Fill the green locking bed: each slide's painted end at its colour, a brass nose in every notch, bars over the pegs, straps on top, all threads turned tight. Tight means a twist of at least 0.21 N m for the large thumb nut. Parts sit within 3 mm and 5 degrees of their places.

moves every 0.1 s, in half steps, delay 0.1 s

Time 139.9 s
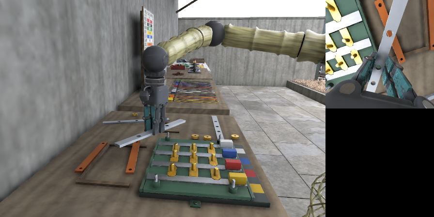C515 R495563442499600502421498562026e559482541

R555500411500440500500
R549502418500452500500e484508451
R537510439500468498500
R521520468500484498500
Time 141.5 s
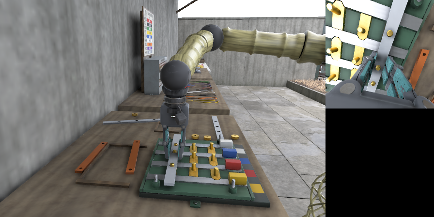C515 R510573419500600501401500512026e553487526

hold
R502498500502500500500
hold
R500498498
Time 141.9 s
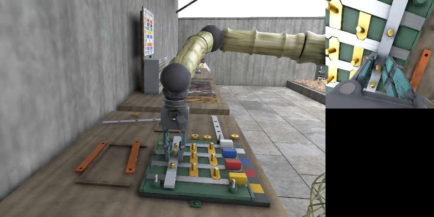C515 R510575419500600501401500512026e553488526

R500502498500500500510
R500500500500500500508
R502498500502500500500
R502500500
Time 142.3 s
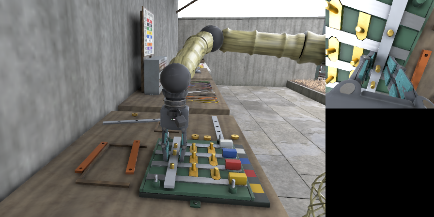C515 R510575419500600501401500512035e553488526

R500498500
R498478502
R497458508500502500500
R489448533500508500500
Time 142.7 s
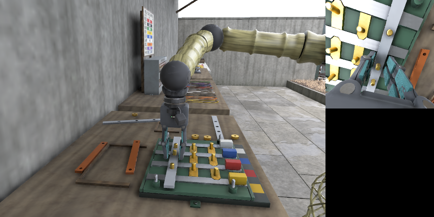C515 R509572419500600501401500512034e553487526

R477450564500514500500
R465468591500522500500e522490566
R458486604500528500500e524504572
R459496608500534500500
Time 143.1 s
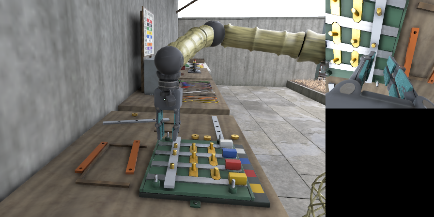C515 R504563434500600501403500525034e557483536

R459498608500536500500
R461500606500538500500
R461500606502540500500
R459500608502542500500
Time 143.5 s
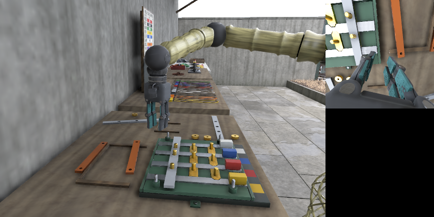C515 R495563458500600501414500551034e563483551

R459500608500542500500
R461498606500542500500e528508550
R461498606500542502500e526512546
R459500606502542502500
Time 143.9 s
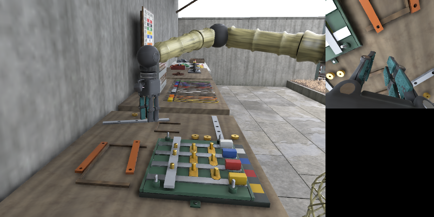C515 R486563482501600500435500576034e569484563

R461500606502540500500
R461500606500538500500
R461500606500536502500
R461502606500534502500
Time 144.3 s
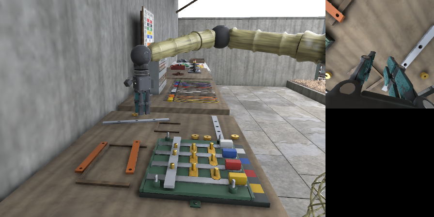C515 R476563508501600500463500593034e576485572

R460508600500530502500
R467526583502524500500
R477542562502516500500
R489546533502508502500
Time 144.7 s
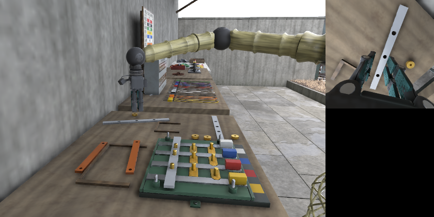C515 R470567525501600500480500598034e577487574

R497540510e496524500
R500522498
R502508496
R502498498500500500500
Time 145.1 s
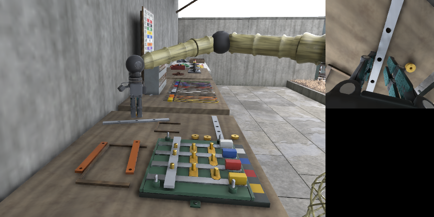C515 R469575528500600500482500598034e577492574

hold
R500500498500500500506
R500508498
R500516498
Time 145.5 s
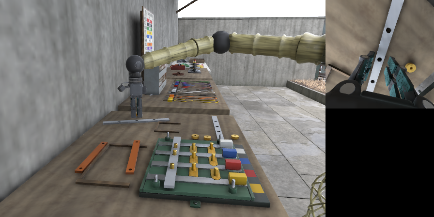C515 R469575528500600500482500598040e577492574

R502522498
R502524498
R500520498
R500514500
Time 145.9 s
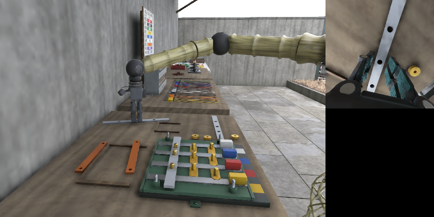C515 R469580528500600500482500598040e576494574

hold
R502502498
hold
R500500498
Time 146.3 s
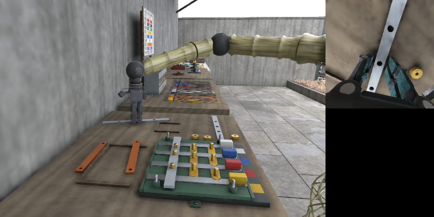C515 R469581528500600500482500598040e576494574

hold
hold
R502500498500500500460
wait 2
R500498500
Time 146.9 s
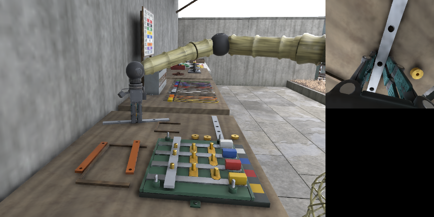C515 R469582528500600500482500598026e576494574

R500494500
R502476500
R503450494500498500500
R512422477500496500500
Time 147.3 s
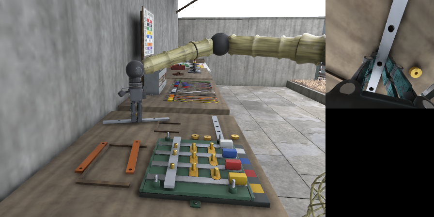C515 R469579528500600500482500598026e576494574

R527410458500492500500
R543428432500484500500
R557456413500478500500
R564482400500472498500e502490500
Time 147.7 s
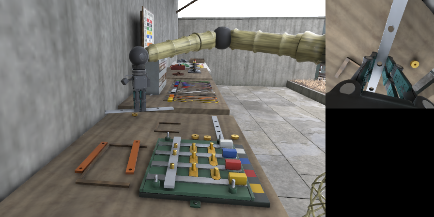C515 R476564517500600500473500596026e578486575

R564492398500470498500e496500494
R564496398500468498500e491494487
R566494396498464500500e486492481
R566496396498464500500
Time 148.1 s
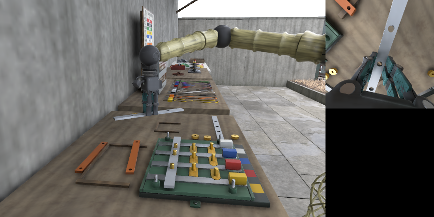C515 R489563496500600501451500587026e577484574

R566496396500462500500
R564496398500462498500
R566496396500462498500
R566496396500462500500e475498462
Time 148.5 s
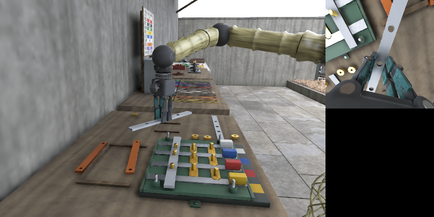C515 R503563474500600501429500570026e574482569

R566496398498462500500
R564498398498462498500
R564496398500464498500
R564496396500466500500
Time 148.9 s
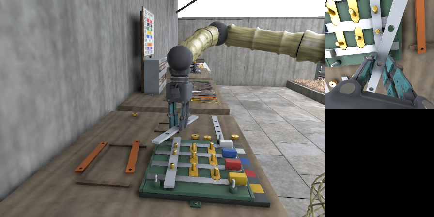C515 R517563451500600500411500546026e568481559

R566496398500466500500e469498434
R566498400500468500500e468504430
R562498403498472500500
R555498411498478500500
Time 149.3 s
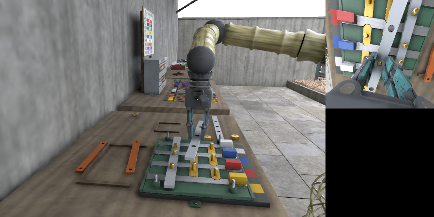C515 R531563429500600501403500523026e561480545

R548504426500484500500
R534516449500490500500
R516524475500494500500
R505516494
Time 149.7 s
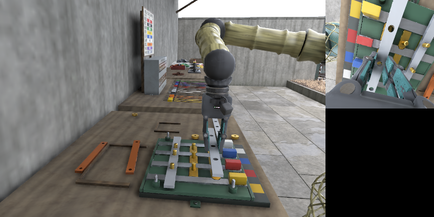C515 R539566415500600501401499512026e556480531

R502504500
hold
hold
R502500498
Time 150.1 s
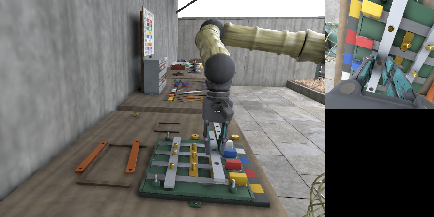C515 R540568415500600501401500512026e555481530

R502506498
R502512500
R500514500
R500516500
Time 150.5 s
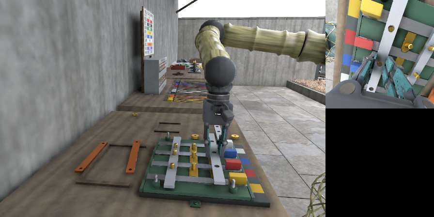C515 R540570415500600501401500512026e555482530

R500516500
R502516500
R502512500
R502506500
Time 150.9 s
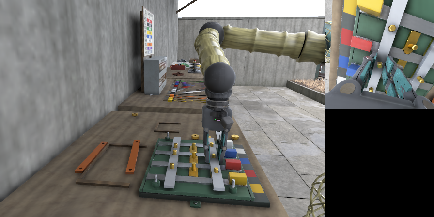C515 R540575415500600501401500512026e555485529

hold
hold
R500502500498500500510
R500502500498500500508
hold
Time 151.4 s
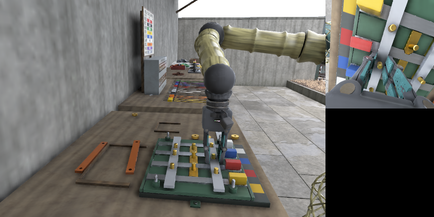C515 R540575415500600500401500512031e555485529

hold
R502488500
R502468502e502492504
R506454520500512500500
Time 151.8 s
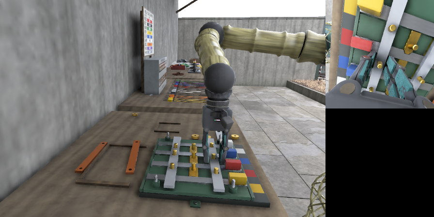C515 R540573415500600500401500512034e555485530

R512450551500532498500
R519458579502550498500
R521476587502564500500
R521492583500572500500e537492579
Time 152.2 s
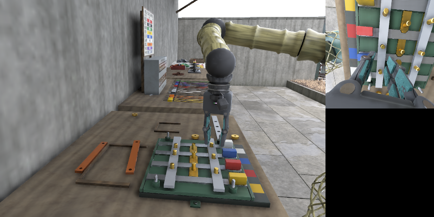C515 R543564427500600500408500539034e559479540

R519498579500574498500e536500575
R518500577502574498500e536498569
R516498571502572500500e535496561
R518500567500572500500
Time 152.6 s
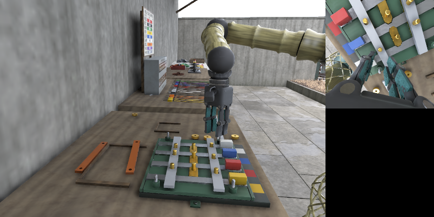C515 R547564444500600500442500582034e567478557

R515500565500574500500
R515500565502574498500
R515498563502572498500
R517500563500572500500e545508559
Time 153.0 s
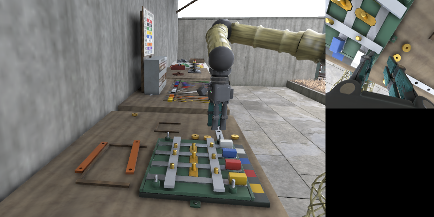C515 R551564459500600500494500600034e576477571

R517500565500574500500e547512558
R515500565502574498500e547510556
R515500563502572498500
R515500565500572500500
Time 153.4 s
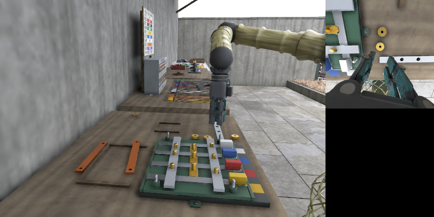C515 R554564473500600500548500588034e586479584

R518498567500574500500
R518498571502574500500
R518500573502572500500e565520553
R518502575502572500500e573528560
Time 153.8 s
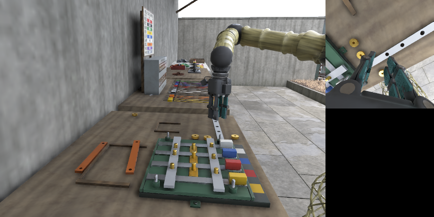C515 R558564488500600500587501549034e600481596

R521504583500574500500
R521516581500566498500
R518532571500554498500
R512542549502536500500
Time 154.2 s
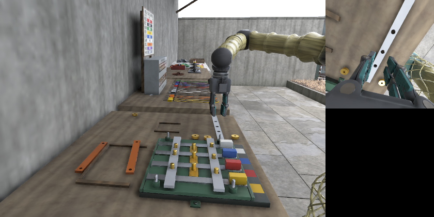C515 R563566505500600499600500500034e617488608

R506544522502516500500
R502534504502504500500
R500516498
hold
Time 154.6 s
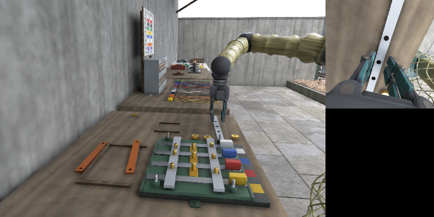C515 R564575510500600500599500488034e623492612

hold
R500508498500500500506
R500518498
R500524500
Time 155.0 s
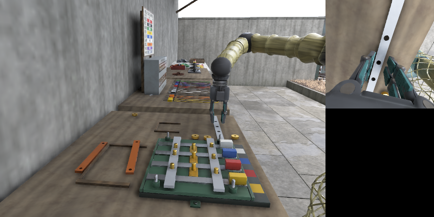C515 R564576510500600500599500488037e622492611

R500524500
R502520500
R502516498
R500510498
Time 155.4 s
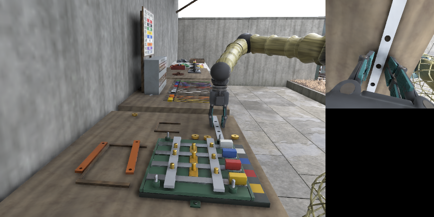C515 R564581510500600500599500488040e621493611

hold
R500500500
hold
R502500498
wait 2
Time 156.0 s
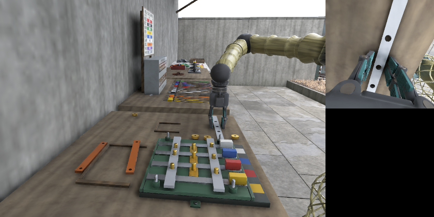C515 R564582510500600500599500488040e621493611

hold
R500498500500500500460
hold
hold
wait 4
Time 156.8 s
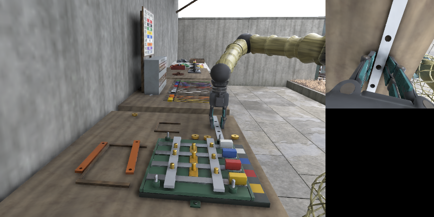C515 R564582510500600500599500488026e621493611

hold
R500488498
R500468498
R497440488502494502500
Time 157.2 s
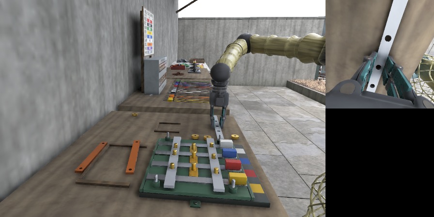C515 R564581510500600500599500488026e621493611

R490418471500486502500
R480418447500468500500e456468472
R470442426502444498500e424466452
R465468417502430500500
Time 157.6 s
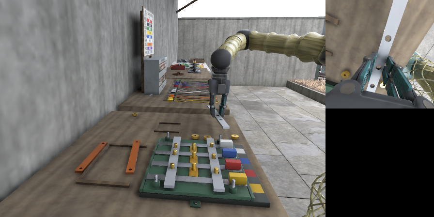C515 R561565502500600500600500506026e617488608

R465486415500428500500
R469494420498428500500
R472496426498428500500
R472498430500428502500e439490445
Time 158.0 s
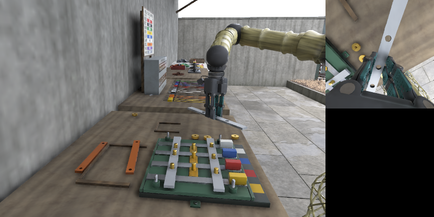C515 R553563485500600501581499559026e599481595

R472498432500428502500
R474496432500428500500
R474496434500428500500
R477498436500426500500
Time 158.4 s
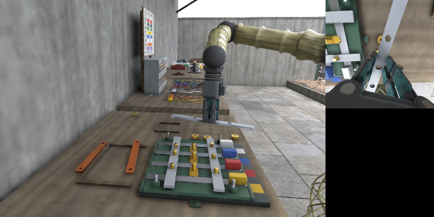C515 R547563470500600501537499593026e585478582

R475496436498426500500e455504443
R475496436498428502500
R475496436500428502500
R474496434500428500500
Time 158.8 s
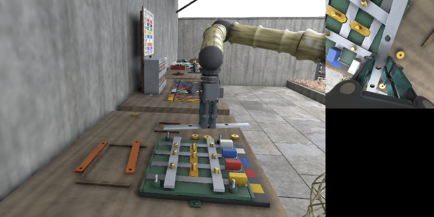C515 R541563456500600501482499598026e575478570

R474494432500428500500
R474496430500428500500e463508437
R472496428500428500500
R470498426500428500500
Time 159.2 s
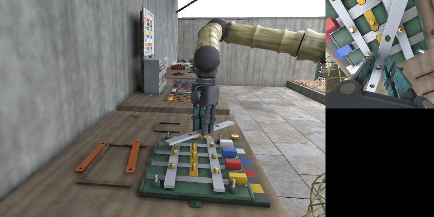C515 R535563441501600501432499573026e566478555

R469496420500428500500
R469500418500432500500
R469502420498440500500
R475510436498456502500e477522440
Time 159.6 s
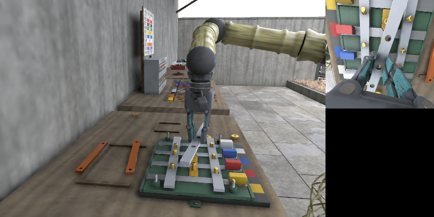C515 R528564424501600502404500528026e558479538

R485520463500476502500e485526463
R495522486e493518485
R500508496498498500500e498506496
Re500500500
